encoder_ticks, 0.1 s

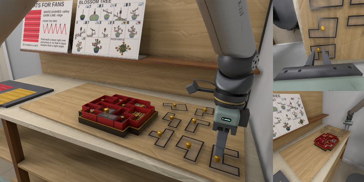R joints 55 39 18 101 -16 43 -116, 436 -352 62, 0 0 -100, 100 -6 0, 24. Torso joints 458. Base. Camera -2 -312 346, 86 38 -33, 41 -91 1
2671,2487,2247,3194,1867,2539,729,24,458,0,0,2048

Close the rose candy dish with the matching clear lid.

2669,2492,2245,3195,1865,2533,732,24,458,0,0,2048
